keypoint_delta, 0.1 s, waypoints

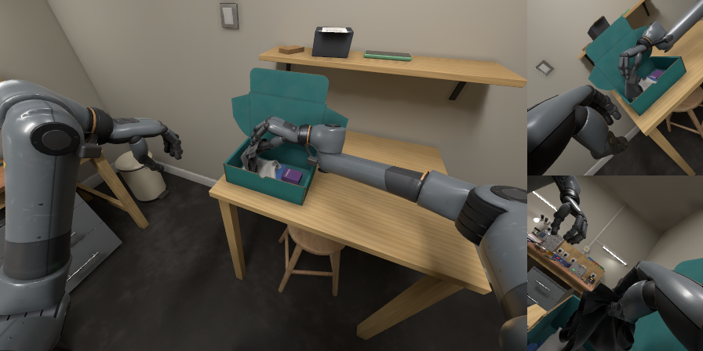R -23 339 528, -71 66 24, -63 -75 20, 0, tips 16 36 125, 24 52 125, 6 51 126, -13 48 121. L -230 288 375, 12 98 17, -55 21 -81, 31, tips 17 -23 123, 26 -71 125, 6 -71 125, -15 -71 121. Base. Head 0 42. Camera 1254, 0 67 74, 100 0 0

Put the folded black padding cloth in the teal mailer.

R508508495504504500504504500t505534484i499482492m500488493r500501501 L500500499503499505498500497t500500500i500500500m500501500r500501500 B500500500 E499500
